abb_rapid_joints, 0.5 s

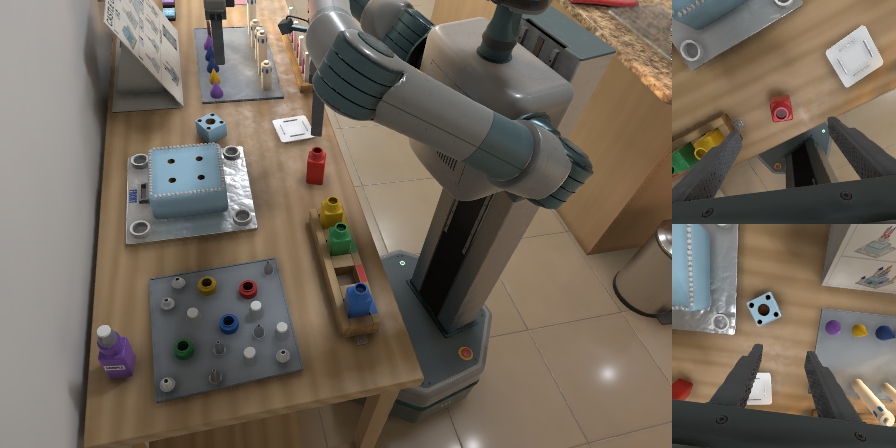R joints 124 79 -104 113 -77 105 -130, 458 -498 1068, 0 0 -100, -26 -96 0, 56. L joints 119 -13 -89 105 116 -77 83, 318 -202 1055, 0 0 -100, -53 -85 0, 114. Torso joints 659. Base. Camera 768 632 1767, -35 -55 -75, -89 45 9
T_ROB_R: MoveAbsJ [124.2,78.6,-104.2,112.6,-76.6,105.0,-129.8], vmax, fine, tool0;
T_ROB_R: g_MoveTo 56.2;
T_ROB_L: MoveAbsJ [118.9,-12.5,-89.3,105.4,116.0,-77.5,82.9], vmax, fine, tool0;
T_ROB_L: g_MoveTo 114.2;
Set_torso [659.3];
Set_base [0.0,0.0,0.0];

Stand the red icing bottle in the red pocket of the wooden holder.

T_ROB_L: MoveAbsJ [111.7,-14.6,-98.5,109.6,106.1,-70.3,87.5], vmax, fine, tool0;
T_ROB_L: g_MoveTo 61.5;
